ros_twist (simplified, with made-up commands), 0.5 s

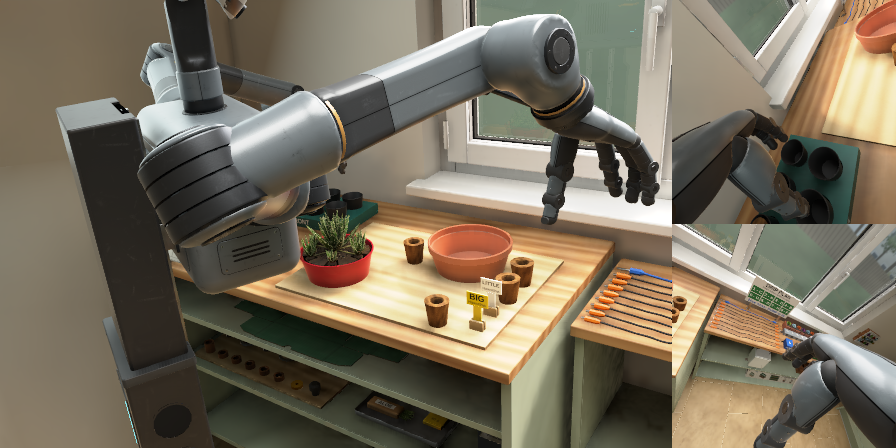R 382 -449 1204, 0 0 -100, 100 0 0, 96, tips 17 -13 122, 29 106 123, 6 107 125, -18 107 121. L 485 585 958, -3 0 -100, -98 22 3, 78, tips 17 1 124, 28 -94 125, 6 -94 125, -13 -40 67. Base. Camera -189 -998 1520, 37 84 -39, 89 -44 -10

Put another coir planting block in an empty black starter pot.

right_twist: {linear: {x: 0.000, y: 0.000, z: 0.000}, angular: {x: 0.00, y: 0.00, z: 0.00}}
right_gripper: {position: 0.096}
right_thumb: {thumb_x: 0.000, thumb_y: 0.000, thumb_z: 0.000}
right_index: {index_x: 0.000, index_y: 0.000, index_z: 0.000}
right_middle: {middle_x: 0.000, middle_y: 0.000, middle_z: 0.000}
right_ring: {ring_x: 0.000, ring_y: 0.000, ring_z: 0.000}
left_twist: {linear: {x: 0.098, y: -0.203, z: 0.003}, angular: {x: 0.01, y: 0.12, z: 0.14}}
left_gripper: {position: 0.079}
left_thumb: {thumb_x: 0.000, thumb_y: 0.000, thumb_z: 0.000}
left_index: {index_x: 0.000, index_y: 0.000, index_z: 0.000}
left_middle: {middle_x: 0.000, middle_y: 0.000, middle_z: 0.000}
left_ring: {ring_x: 0.000, ring_y: 0.000, ring_z: 0.000}
cmd_vel: {linear: {x: 0.000, y: 0.000}, angular: {z: 0.000}}
